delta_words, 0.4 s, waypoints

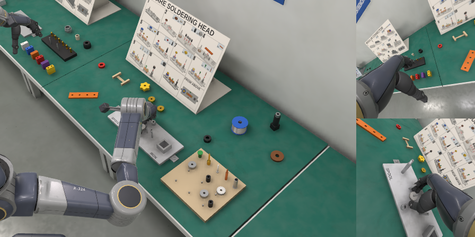R -133 1070 928, 0 100 0, 13 0 99, 31, tips 15 23 124, 24 68 125, 7 69 125, -10 42 56, -22 41 51. L -547 903 1183, 0 100 0, -52 0 -86, 96, tips 15 12 123, 21 -106 124, 4 -106 125, -13 -107 122, -28 -104 102. Base. Camera 1097, 0 74 67, 100 0 0

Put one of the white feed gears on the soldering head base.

R up 15 open 1t500500500i500501500m500500500r500500500l500500500 L right 0
